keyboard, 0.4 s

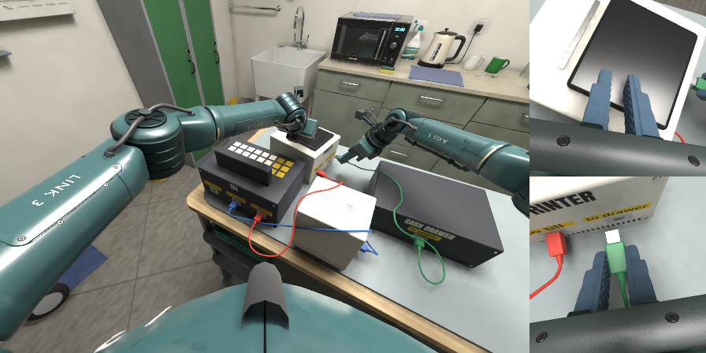R 274 445 535, -36 87 34, 68 0 73, 17. L 126 374 567, 34 73 60, 87 -1 -49, 14. Base. Head 0 45. Camera 541, 0 71 71, 100 0 0

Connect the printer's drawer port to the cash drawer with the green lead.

R> a2 f16 w6 x8 L> f7
